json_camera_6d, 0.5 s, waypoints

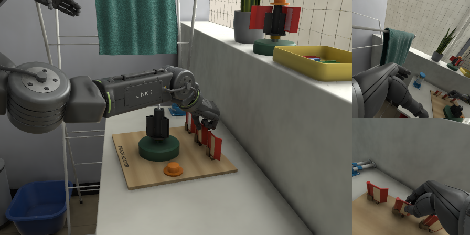R 70 24 860, -9 71 69, 95 -14 27, 0, tips 13 32 105, 20 43 106, 5 46 105, -8 34 55, -18 33 50. L -361 -356 1016, 62 70 -35, -66 22 -72, 81, tips 13 10 103, 18 -89 104, 3 -89 105, -11 -90 102, -24 -88 86. Base. Camera 1257, 1 -93 -37
{"right": {"position": [0.070, 0.024, 0.860], "rotation": [-0.284, -0.688, 0.668, 0.955, -0.136, 0.265], "gripper": 0.000, "thumb": [0.013, 0.032, 0.105], "index": [0.020, 0.043, 0.106], "middle": [0.005, 0.046, 0.105], "ring": [-0.008, 0.034, 0.055], "little": [-0.018, 0.033, 0.050]}, "left": {"position": [-0.361, -0.356, 1.016], "rotation": [0.427, -0.681, -0.595, -0.658, 0.218, -0.721], "gripper": 0.081, "thumb": [0.013, 0.010, 0.103], "index": [0.018, -0.089, 0.104], "middle": [0.003, -0.089, 0.105], "ring": [-0.011, -0.090, 0.102], "little": [-0.024, -0.088, 0.086]}, "base": [0.000, 0.000, 0.000]}

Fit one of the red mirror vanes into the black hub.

{"right": {"position": [0.067, -0.009, 0.844], "rotation": [-0.284, -0.688, 0.668, 0.955, -0.136, 0.265], "gripper": 0.000, "thumb": [0.015, 0.048, 0.099], "index": [0.018, 0.034, 0.102], "middle": [0.004, 0.039, 0.102], "ring": [-0.008, 0.034, 0.051], "little": [-0.017, 0.033, 0.047]}, "left": {"position": [-0.361, -0.356, 1.017], "rotation": [0.427, -0.680, -0.596, -0.658, 0.219, -0.720], "gripper": 0.081, "thumb": [0.013, 0.010, 0.103], "index": [0.018, -0.089, 0.104], "middle": [0.003, -0.089, 0.105], "ring": [-0.011, -0.090, 0.102], "little": [-0.024, -0.088, 0.086]}, "base": [0.000, 0.000, 0.000]}
